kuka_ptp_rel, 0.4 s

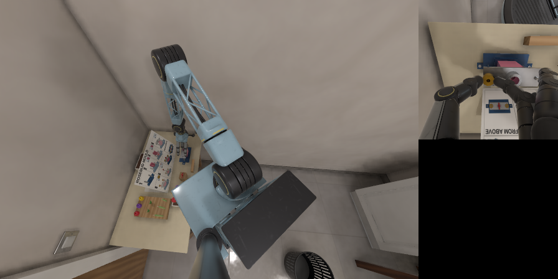R joints 3 66 3 112 -48 3 -91, 595 2 113, 0 1 -100, -74 67 1, 21, tips 0 -23 176, 30 110 169, 0 21 178, -30 110 169. Torso joints 846. Base. Camera -5 165 1180, 41 -29 -86, -58 -82 0

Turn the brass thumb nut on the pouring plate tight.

PTP_REL {A1 -0.68, A2 -0.01, A3 -0.91, A4 -0.16, A5 17.04, A6 -0.51, A7 19.08}
GRIP(5.8)
SET_index({index_x 0.0, index_y -5.7, index_z 2.6})
SET_ring({ring_x 0.0, ring_y -4.8, ring_z 2.4})
